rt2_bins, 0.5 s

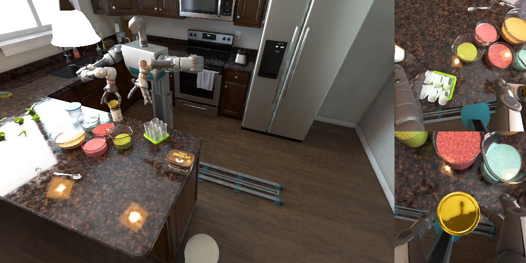R 464 -21 166, 30 14 -94, 42 -91 0, 78, tips 0 -52 145, 23 78 145, 0 43 147, -23 77 145. L 498 301 312, 53 0 -85, 0 -100 0, 126, tips 0 76 145, 23 -101 130, 0 -74 147, -23 -101 130. Base. Camera 1339 1217 1005, -69 -36 -63, -49 87 4

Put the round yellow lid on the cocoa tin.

0 125 126 115 128 128 128 128 128 128 128 128 128 128 128 128 128 128 128 128 128 128 128 128 128 128 0 128 128 128 128 128 128 128 128 128 128 128 128 128 128 128
